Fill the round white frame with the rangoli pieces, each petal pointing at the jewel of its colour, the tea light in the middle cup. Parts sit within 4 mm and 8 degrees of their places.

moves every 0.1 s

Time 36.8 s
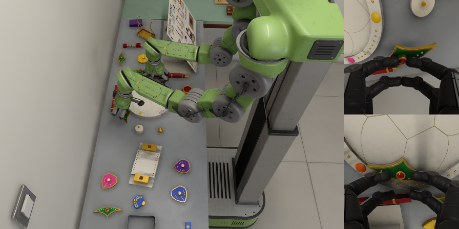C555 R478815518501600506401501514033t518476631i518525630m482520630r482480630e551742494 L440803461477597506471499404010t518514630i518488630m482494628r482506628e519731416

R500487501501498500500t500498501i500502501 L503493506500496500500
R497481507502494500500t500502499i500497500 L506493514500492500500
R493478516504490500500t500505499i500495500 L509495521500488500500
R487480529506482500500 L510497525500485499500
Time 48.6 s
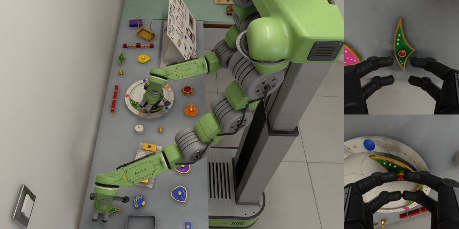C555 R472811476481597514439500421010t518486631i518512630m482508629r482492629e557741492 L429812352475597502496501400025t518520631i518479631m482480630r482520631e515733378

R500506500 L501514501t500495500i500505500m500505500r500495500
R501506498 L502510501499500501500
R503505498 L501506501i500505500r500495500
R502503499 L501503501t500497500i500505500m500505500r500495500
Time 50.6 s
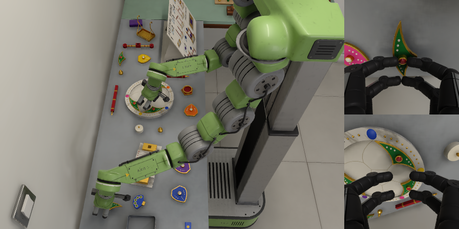C555 R469801476477596514445500416025t518479631i518520630m482520630r482480630e557739492 L432807356474597504484500401011t518514630i518488631m482492629r482508629e518733380

R473459507503487504500 L525476537500526500500i500505497m500501499r500499499
R463463508503486505500 L528479544500531500500t500496498i500506497m500502499r500498499
R458470509503485505500 L531484548500534500500i500507497m500503499r500497499
R455477510502486505500 L529489546501532500500t500495497i500508496m500503498r500497498
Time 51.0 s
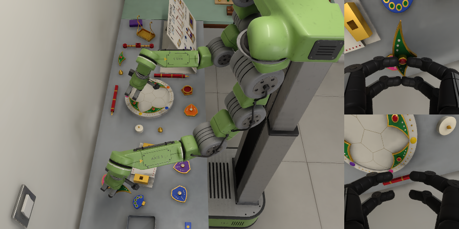C555 R453786479468594512464500407025t518479631i518520630m482520630r482480630e549737490 L444799375478596514443498418010t518514631i518488630m482493628r482507628e530738386

R455482510502487504500 L526494541501527499500t500494497m500503498r500496498
R461489509501490504500 L521497534501520499500
R468494507501492503500 L517498527501514500500i500508496
R478497505500495502500 L513499519501509500500
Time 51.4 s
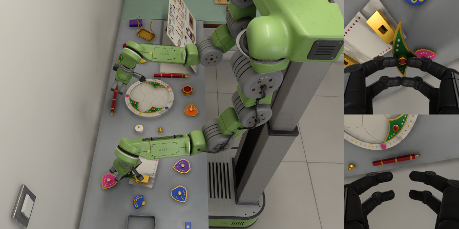C555 R437782482463592509478500403025t518479631i518520630m482520630r482480630e537735489 L452798388482596519424499435010t518514630i518488630m482493628r482506628e538740390

R487498503500498502500 L509499512501506499500t500496497i500507496m500502499r500499499
R495499501 L504499506t500497499i500505498m500499501r500501501
L502499502500501500500t500498499i500504498m500498501r500502501
hold
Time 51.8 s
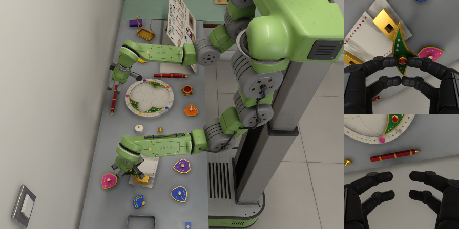C555 R434782482462592508478500402025t518479631i518520630m482520630r482480630e534735489 L453798390484597520421500439011t518514631i518488631m482492629r482507629e539740391

hold
hold
B499494500
B497484500
R501499502500499500500 B494472500
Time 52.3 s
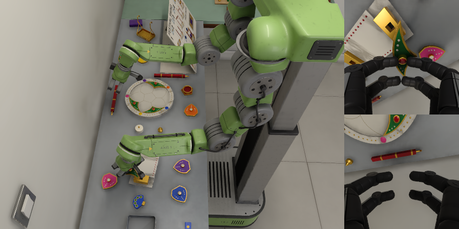C555 R434782484462592509478500402025t518479631i518520630m482520630r482480630e535735491 L453798392484596521421500438011t518514631i518488631m482491629r482508629e540740394

L502498505 B492462500
B491452500
B490445500
R501500502 B488440500
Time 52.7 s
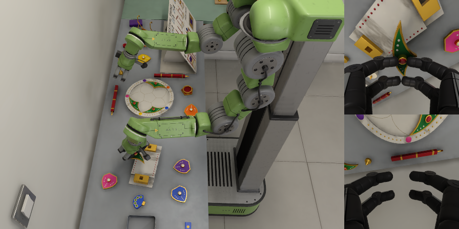C555 R439782504461592508479500402025t518479631i518520630m482520630r482480630e539735510 L458798412484596521421500439011t518514631i518488631m482491629r482508629e545740413

B487438501
B488439501
B489441500
B489446500
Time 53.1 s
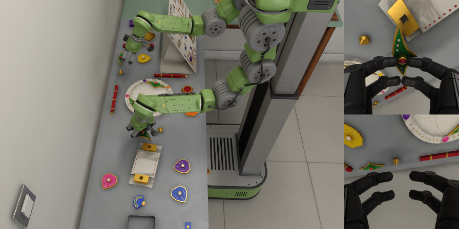C555 R445782530461592508479500402025t518479631i518520630m482520630r482480630e545735536 L464798438484597520421500438011t518514631i518488631m482491629r482508629e550740438

B490452500
B492460500
B494470500
B496482500
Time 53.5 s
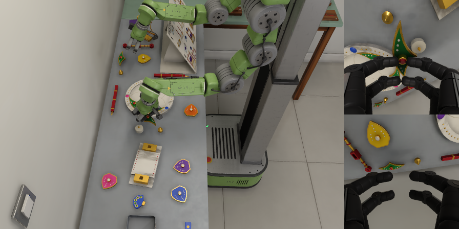C555 R449782548461592508479499402025t518479631i518520630m482520630r482480630e549735554 L469798456483597520421499438011t518514631i518488631m482491629r482508629e555740456

hold
hold
hold
hold
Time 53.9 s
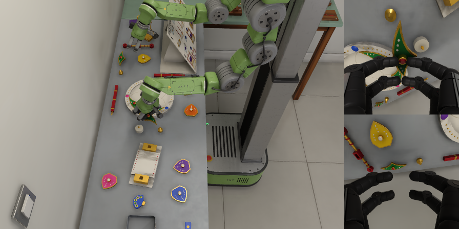C555 R450782548462592508479500402025t518479631i518520630m482520630r482480630e550735555 L469798456484596521421500438011t518514631i518488631m482491629r482508629e555740457

hold
hold
L504498507500502500500
L507499512500504500500
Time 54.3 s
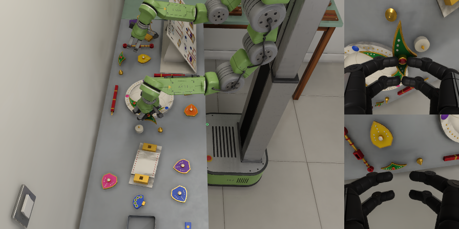C555 R450782549461592508479500402025t518479631i518520630m482520630r482480630e550735555 L469798457484596521421500439011t518514631i518488631m482491629r482508629e555740457

L512500520500509500500
L518500529500514500500
L524500539500522500500
L528501547500528500500
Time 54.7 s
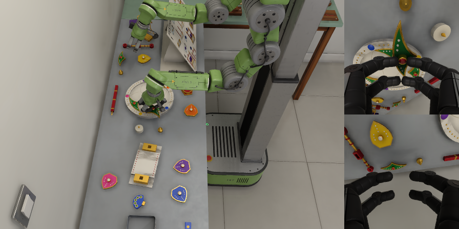C555 R450782549462592508479500402025t518479631i518520630m482520630r482480630e550735555 L476798469488597523410500457011t518514631i518488631m482491629r482508629e561741460

L528502550500531501500t500497498m500501500r500499500
L528505549501530500500t500496497i500506497m500502499r500498499
L525508544501526500500m500503499r500497499
L521511537501522500500t500495497i500507496m500503498r500497498
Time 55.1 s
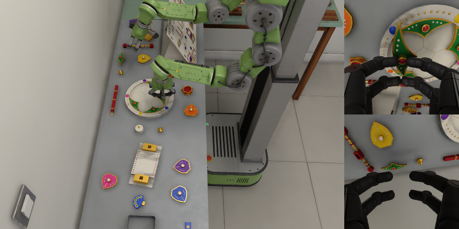C555 R450782549461592508479500402025t518479631i518520630m482520630r482480630e550735555 L488800489498597526400499497010t518514630i518488631m482492628r482507628e565741461

L516514527501516500500i500508495m500503498r500497498
L511516519501511500500m500503498r500497498
L507514510i500508496
L504510503500502500500t500496498i500506497m500501500r500499500
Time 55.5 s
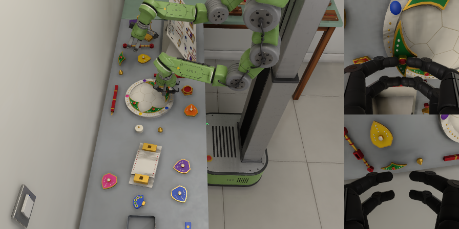C555 R450782549462592508479500402025t518479631i518520630m482520630r482480630e550735555 L493807498503597526401499515010t518514630i518488630m482493628r482506628e565742461

L501505500t500498499i500503498m500499501r500502501
hold
hold
hold
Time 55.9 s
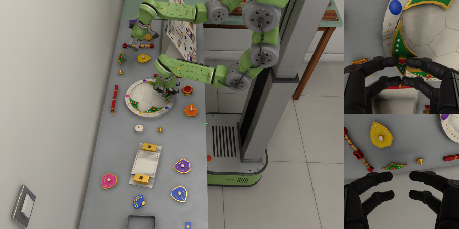C555 R450782549462592508479500402025t518479631i518520630m482520630r482480630e550735555 L493808498503597526401499515011t518514630i518487630m482492629r482508629e565742461

hold
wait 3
L500502498501501502500
L499505497501501503500
L499506498
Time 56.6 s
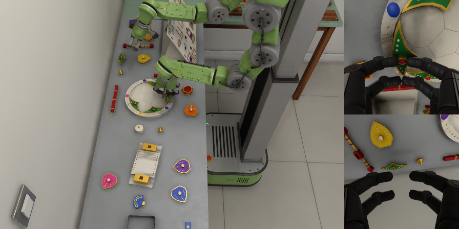C555 R450782549462592508479500402025t518479631i518520630m482520630r482480630e550735555 L492810497501596527401496516011t518514630i518487630m482492629r482508629e566742461

L500506499
L501506500500500501500
L501507500
L502506500
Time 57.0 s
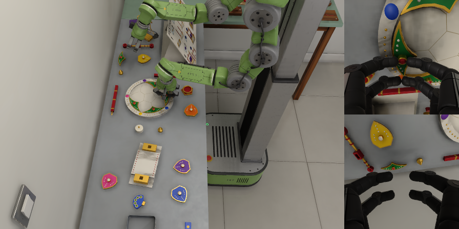C555 R450782549462592508479500402025t518479631i518520630m482520630r482480630e550735555 L492813497500596527401495516011t518514630i518487630m482492629r482508629e566743461

L503505500
L503504500
L502503500t500498499i500503499
L501502500t500499500i500501500
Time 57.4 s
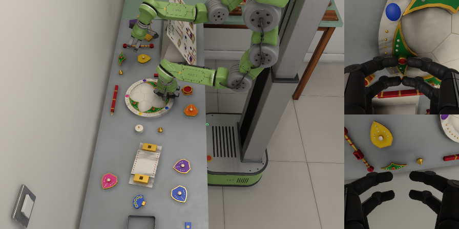C555 R450782549462592508479500402025t518479631i518520630m482520630r482480630e550735555 L492814497500596527401495516011t518514630i518487630m482492629r482508629e567743461

L501501500t500501500i500499500
Lt500502500m500498500r500502500
Lt500502500i500498500m500497500r500503500
Lt500503500i500497500m500496500r500504500
Lt500506500i500493501m500492501r500508501
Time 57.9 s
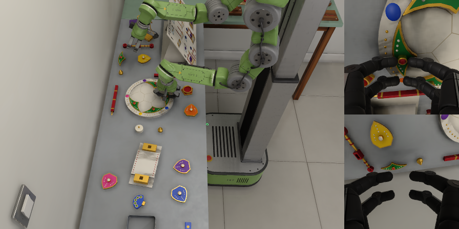C555 R450782549462592508479500402025t518479631i518520630m482520630r482480630e550735555 L493815497500596527401495516015t518517630i518486629m482489629r482511629e567743461

Lt500507500i500490501m500491501r500509501
Lt500506500i500490501m500492501r500508501
Lt500504501i500491502m500495501r500505501
R498499501 L501497499t500500501
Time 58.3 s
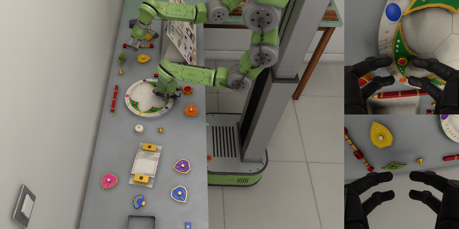C555 R450782549462592508479500402025t518479631i518520630m482520630r482480630e550735555 L493815497500596527401495516032t518524630i518476630m482480630r482520630e567743461

R493500504 L501490499t500498501i500501501
R485502509 L501483494500498500500t500497500i500504500
R474505515 L503480484500494500500
R465509519 L504480470500488499500
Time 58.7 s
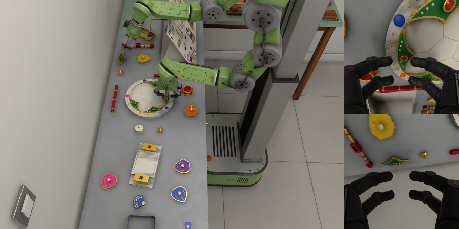C555 R441784554462592508479500402025t518479631i518520630m482520630r482480630e543733556 L493808492498596527401495510027t518521631i518478631m482480630r482520630e569742460

R462516521 L507482453500482499500
R464524520 L508487440499476499500i500501500
R470531518 L510492434499472499500
R478534513 L510495432499469499500
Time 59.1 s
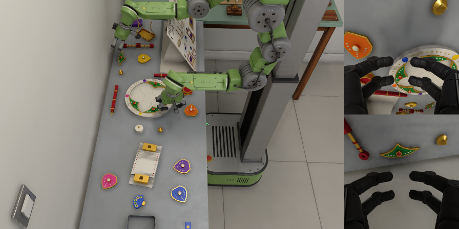C555 R426795561462592508479500402025t518479631i518520630m482520630r482480630e528729558 L496803467490596525403497474026t518521631i518479631m482480630r482520630e578741461

R487533508500501501500 L510498431499467498500
R494528504 L510500431499466498500
R499519502 L511500430499466498500
R501510500 L511500430499466499500
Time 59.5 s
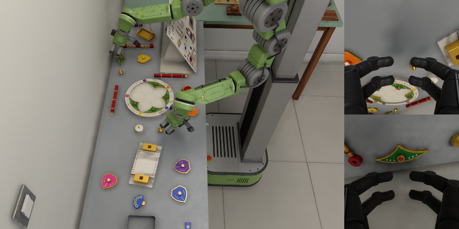C555 R424806563462592508479500402025t518479631i518520630m482520630r482480630e522726558 L500802438482597519427500432026t518521631i518479631m482480630r482520630e579740465

L510500431499468499500
R501500500 L509500433499471499500
L508501439499475499500
L507503448499480499500
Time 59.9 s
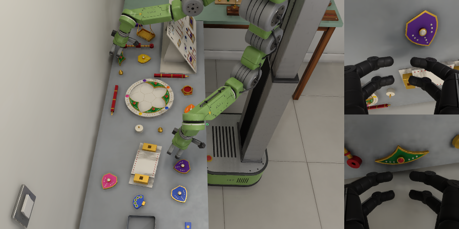C555 R424806563462592508479500402025t518479631i518520630m482520630r482480630e522726558 L503803411477597511459501409026t518521631i518479631m482480630r482520630e572741461

L505506459499486499500
L504509472499491499500
L503510486499495499500
L502509495
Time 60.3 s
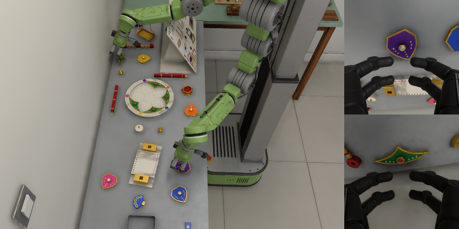C555 R423806563462592508479500402025t518479631i518520630m482520630r482480630e522726558 L505807401477597508470501405026t518521631i518479631m482480630r482520630e567741456

L501505499499499500500
hold
hold
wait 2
R501499500
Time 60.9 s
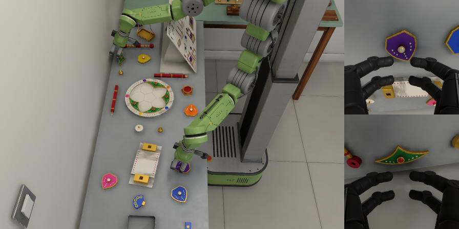C555 R423806563462592508479500402025t518479631i518520630m482520630r482480630e522726558 L505808401477597507470500405026t518521631i518479631m482480630r482520630e567741456

R501499499
hold
hold
hold
R501507502
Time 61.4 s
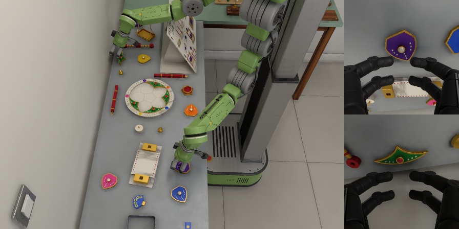C555 R423806563462592508479500402025t518479631i518520630m482520630r482480630e522726558 L505808401477597507470500405026t518521631i518479631m482480630r482520630e567741456

R502514502500500499500
R502518502
R501516501t500504500i500497500m500497500r500502500
R501513500t500507500i500495500m500495500r500505500
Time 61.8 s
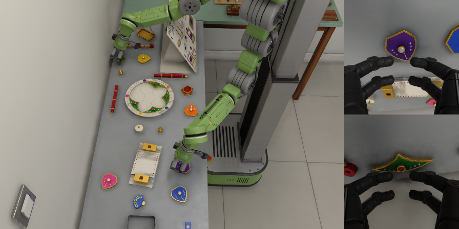C555 R424813563463592509479500402024t518480631i518520630m482520630r482480630e518724558 L505808401477597507470500405026t518521631i518479631m482480630r482520630e567741456

R501508500t500506500
R502504500i500495500m500495500r500505500
R502502501t500502500i500495500m500495500r500505500
Rt500502500i500495500m500495500r500505500
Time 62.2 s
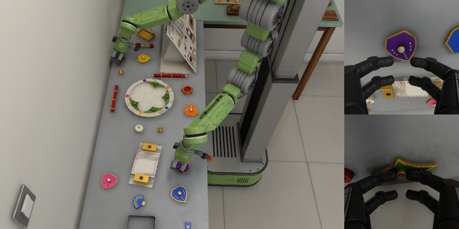C555 R424816563462592509479500402013t518486631i518514631m482514631r482486630e516723558 L505808401477597507470500405026t518521631i518479631m482480630r482520630e567741456

Rt500498500i500501500m500496500r500505500
R502500500t500500499i500498499m500499499r500501499
Rt500502498i500495497m500497498r500503498
R501499500t500505497i500491496m500494496r500505496
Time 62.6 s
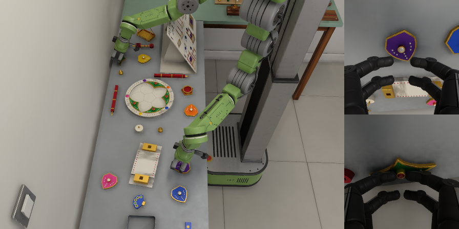C555 R424816563463592509479500402012t518485630i518513630m482510630r482490629e516723558 L505808401477597507470500405026t518521631i518479631m482480630r482520630e567741456

R501493500
R502485499t500506498i500492497m500495498r500505498
R505476493500502500500
R508470486500505500500m500497499
